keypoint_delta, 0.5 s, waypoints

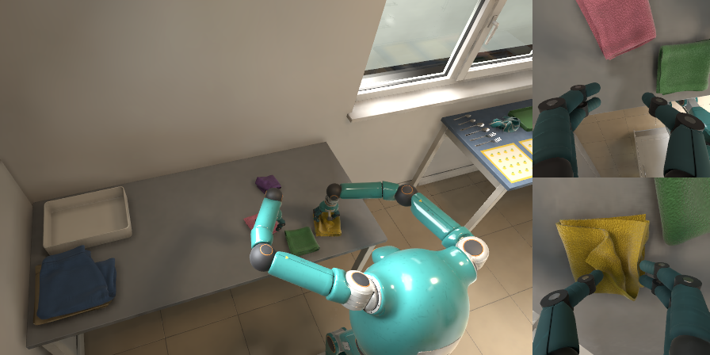R 389 1511 1046, 0 100 8, -100 0 -1, 50, tips 0 -34 145, 12 33 146, -12 33 147. L 108 1409 906, -1 100 0, 100 1 8, 58, tips 0 38 145, 12 -37 147, -12 -37 147. Base. Camera 1567, 5 76 65, 100 -7 0

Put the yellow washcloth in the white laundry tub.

R464501504427511493433471491t500500500i500500500m500500500 L500500500496500499505500500t500500500i500499500m500499500 B500500500
